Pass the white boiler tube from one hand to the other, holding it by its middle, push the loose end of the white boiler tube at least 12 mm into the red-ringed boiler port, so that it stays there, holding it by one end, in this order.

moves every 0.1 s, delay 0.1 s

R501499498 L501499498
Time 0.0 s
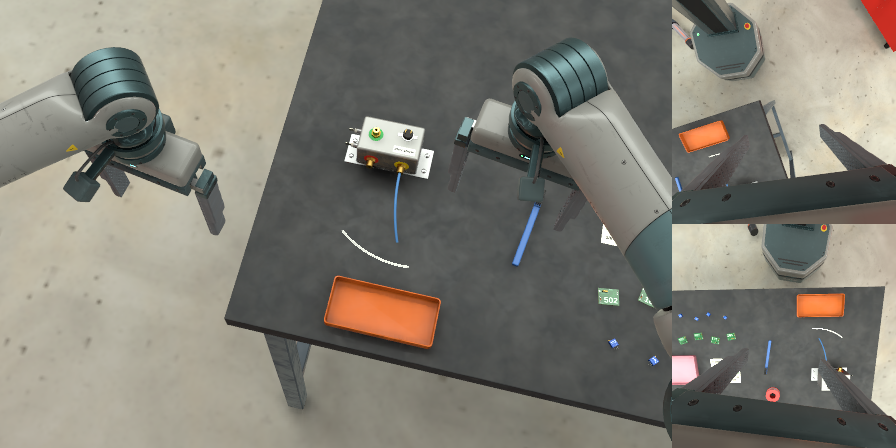C567 R553731354500600500408500540128e588679277 L445735356500600500408500540128e372680314

R499500498500502500500 L501499499500498501500
R497502498500504500493 L502499500500495501494
R494505499500507500500 L504499501500491502500
R492508499500510500492 L505499502499488503495
R489510499500514500500 L506500503499485504500
R486513499500518500493 L508500504498481505494
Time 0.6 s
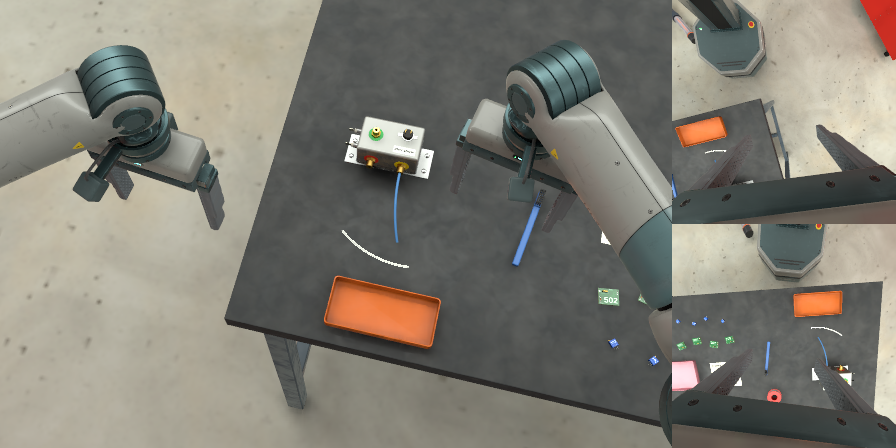C567 R551732354500600500411500546113e587680278 L446735356498600499405499532117e374680315

R483515499500520500500 L509501505498479506500
R482516500501521500493 L509501505498477506495
R481516500501522500500 L509501504498477507500
R482516500501522500492 L509500504498476507494
R482516499500522500500 L510500504498476506500
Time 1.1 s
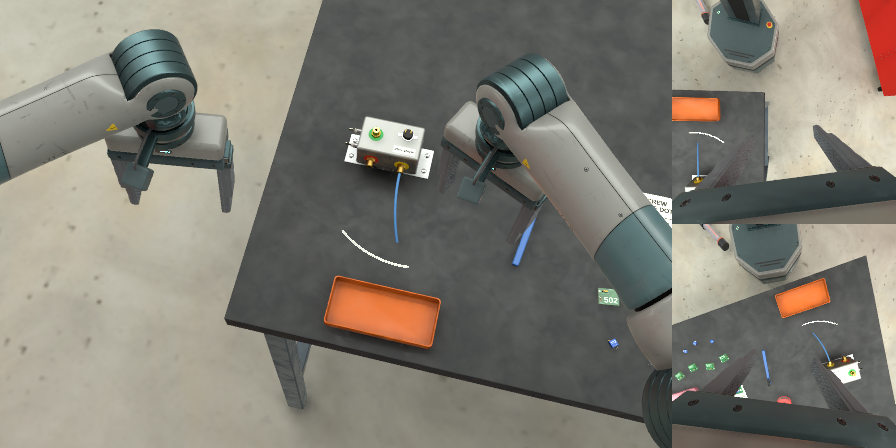C567 R545738355500600500427500568099e584683280 L449736359491599495400491504106e382678320

R482516499500522501493 L510500505498477506494e524494511
R481516500500522501500 L510500505499477506500
R481516500500522501492 L510500505499477506495
R482516499500522500500 L510500504499477506500e525494510
R482516499500522500493 L510500504498476506494e525489508
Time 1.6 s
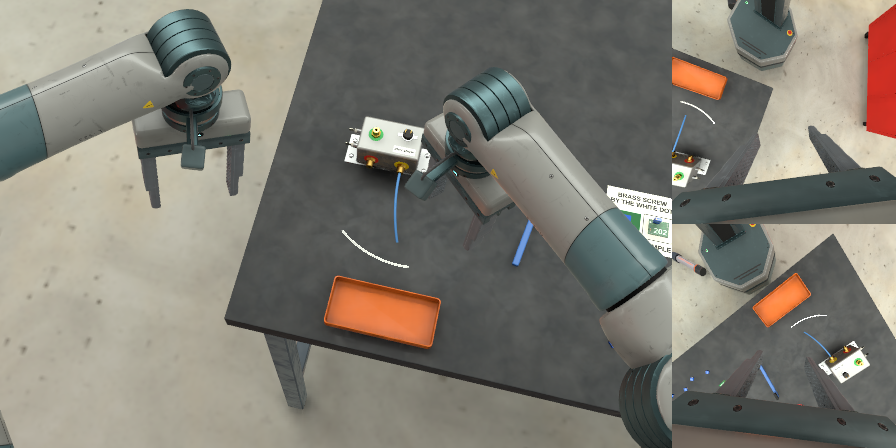C567 R537745355500600500451500587076e580687282 L453736361486598488406483472089e391676324

R482516500501522500500 L510500504498476507500e527488508
R482516500501522500493 L510500504498476507495e526490507
R482516500500522500500 L511500504498477506500e526495508
R482516500500522500492 L511500504499477506494e524500508
R482516500500522500500 L511500504499477506500e524502508
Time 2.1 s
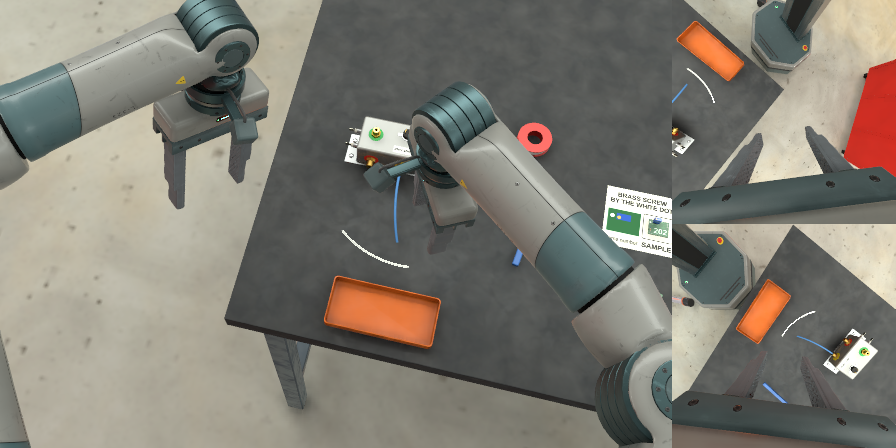C567 R530752356500600500480500598062e575690283 L457737363482596479422473444078e400672327

R482516500501523500493 L510500504498477506495e525499507
R481517499501522500500 L511500504498477506500e525497506
R482517499500522500493 L511500504498476506494
R482516499500522500500 L512500504499476506500
R481516500500522501492 L512500504498476506495
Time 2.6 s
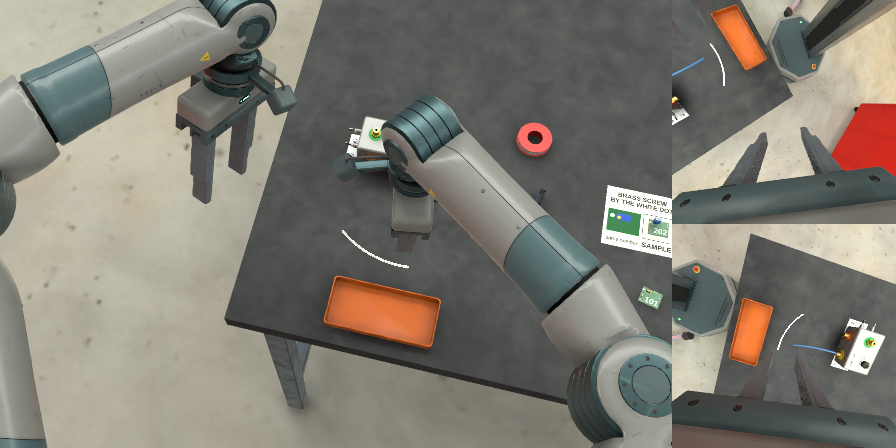C567 R522759356500600500512500599040e570694285 L461738366482594470447466423061e408671329

R482517500501522500500 L511500504498477507500
R482520500501522500493 L511500504498477507496
R484525499501520500500 L511500504499478506500
R486531499500517500500 L510500503499481505500
R490532499500512500500 L508500502499484504500
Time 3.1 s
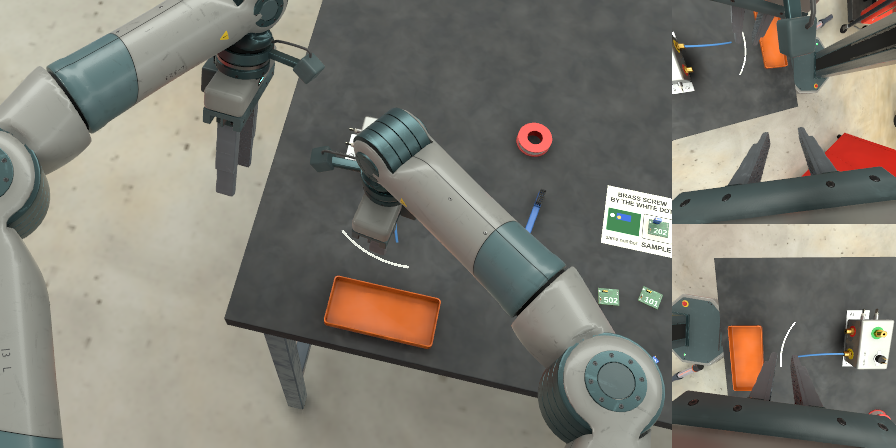C567 R515767357500600500541500591025e563699286 L466738368485591462478460411052e416672331

R494527499500507500500 L507500501499487503500
R498517499 L505499500499491502500
R500509498 L503499500500495502497
L502498499500498501497
hold
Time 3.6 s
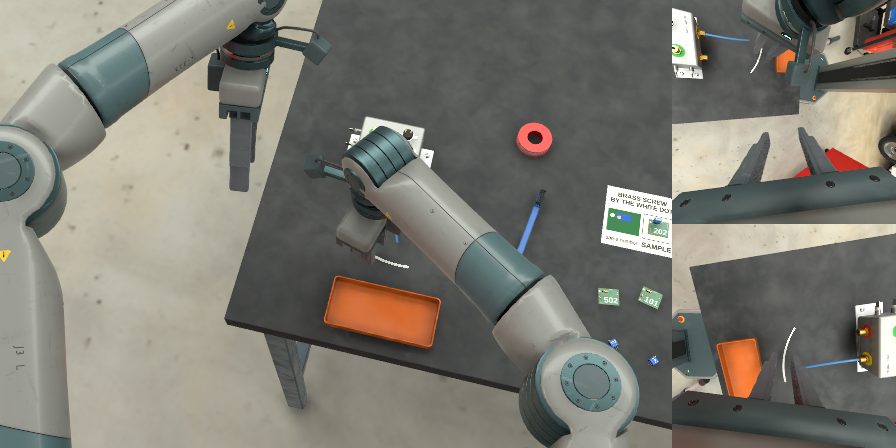C567 R512777357500600500551500586025e560705287 L468738369488590458495458410049e420674332

hold
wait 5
R501498497 L501498497
R501497497 L501498496
R501497497
hold
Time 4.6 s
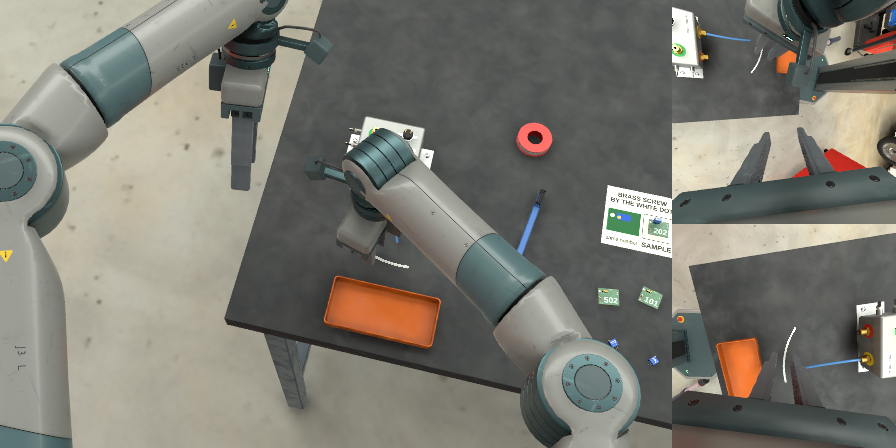C567 R512778357500600500551500586025e561705287 L468738369488590458496458410049e420674332

hold
hold
R501500498500501500488
R501502499
R501504499
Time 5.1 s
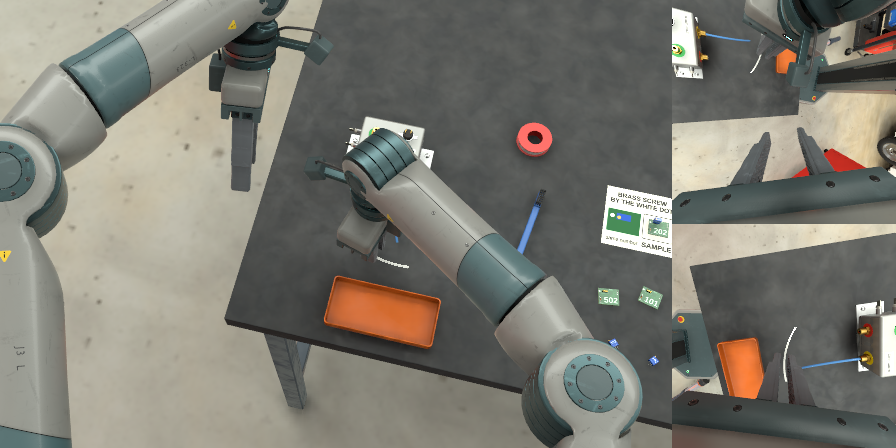C567 R512777357500600500551500586013e561705286 L468738369488590458496458410049e420673332

R500506499
R500506499
R500507499
R501506499501500501500
R501507498
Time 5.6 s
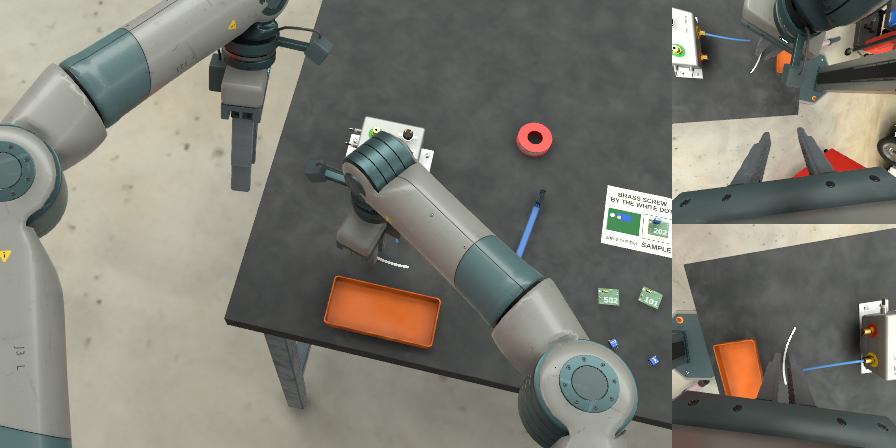C567 R512780357500600500552500586013e560706286 L468738369488590458496458410049e420673332

R501506498
R501506498
R500506498
R500506499
R500506499
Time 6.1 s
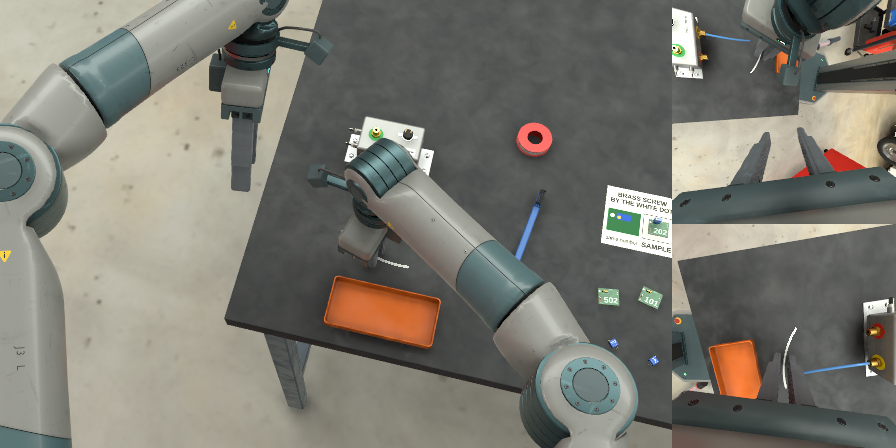C567 R512783357499600500551500586013e561708286 L468738369488590458496458410049e420673332

R501506499
R501499498
hold
hold
hold
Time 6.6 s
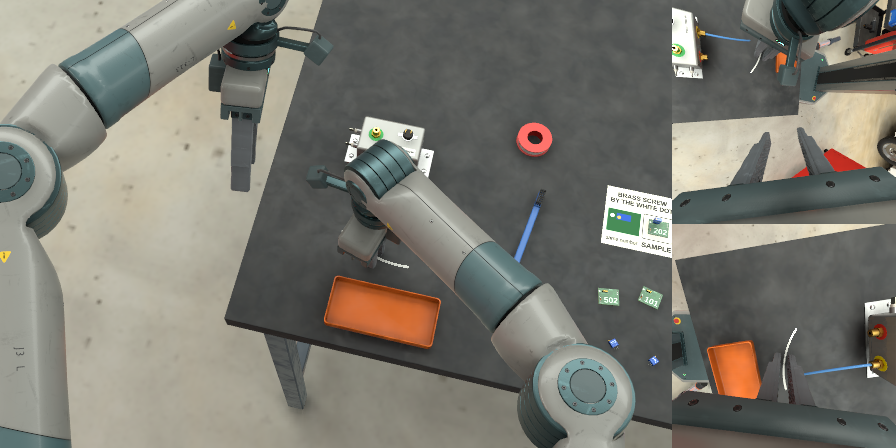C567 R512784357499600500551500586013e561709286 L468738369488590458496458410049e420674332

hold
hold
R500499498500500500487
hold
hold
hold
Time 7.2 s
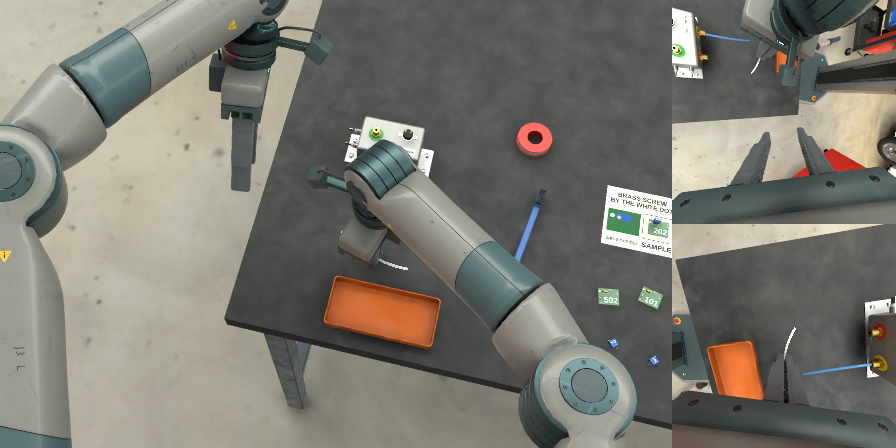C567 R512784357499600500551500586003e561709286 L468738369488590458496458410049e420673332

R500494498500502501500 L502499498500498500500
R500488498499504502500 L505500499499495500500
R499478498497508505500 L509502500498490499500
R498471499496512508500 L513503501497485498497
R498470500495516511500 L516504502496481498500
R497472500494517513500 L519505502495478497500
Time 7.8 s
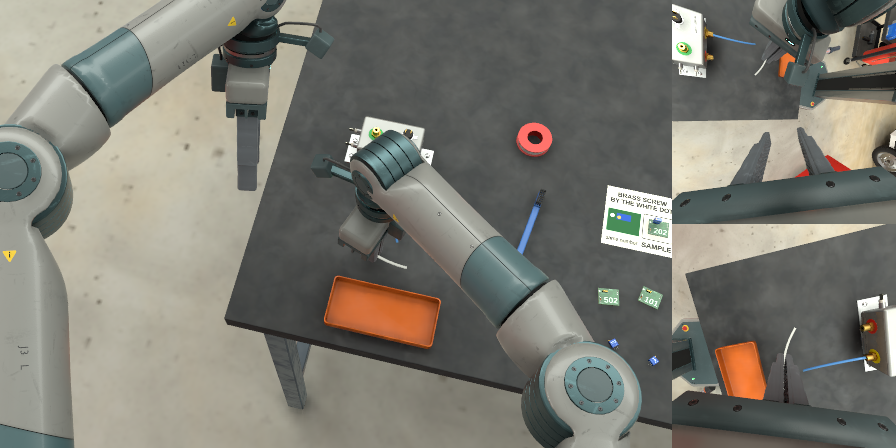C567 R512779357495600498558505582003e562706286 L470739369492589456504456410046e421675333

R496477501494518514500 L520505503495476497500
R495482502494519514500 L521505503495475497496
R495486503494519514500 L521505504495475497500
R496488504493520514500 L520505504494476497500
R496489504493519514500 L521505504494476497500
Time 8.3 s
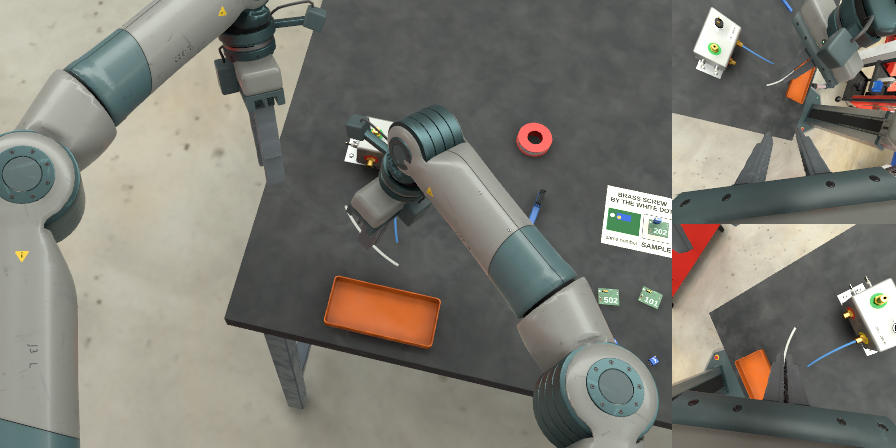C567 R510770358476597494574523564003e565706286 L478741371511586450530449419042e423680334

R496488504494519514500 L520505504494476498496
R496488504494519514500 L521505505495475498500
R496488505494520514500 L521504505495475497500
R496488505493520514500 L521505505495475497500
R497488506494519514500 L520505506495476497496e491508499
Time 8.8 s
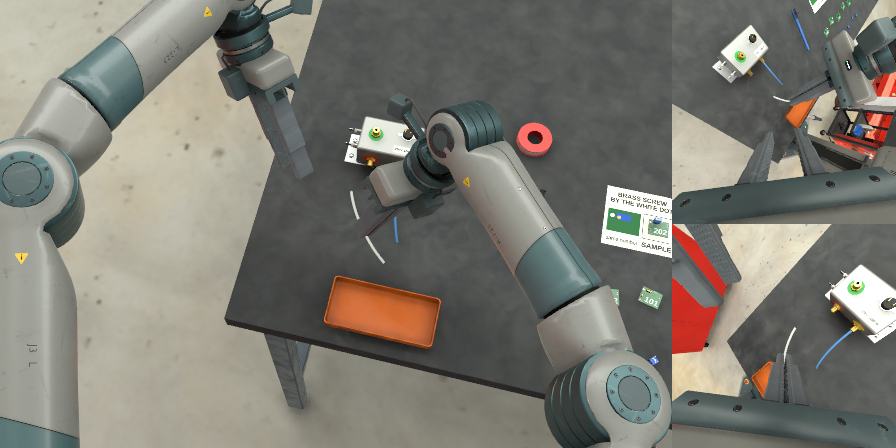C567 R508766361456589494581543539003e569708285 L487744374531581450553442438038e420684334

R496488506494519514500 L520505506495476497500
R497488506494519514500 L521505506495475497497
R497488505494519514500 L522508504495475497500
R497487506494519514500 L522510503495475497496
R498488506494518513500 L523513500495477497500
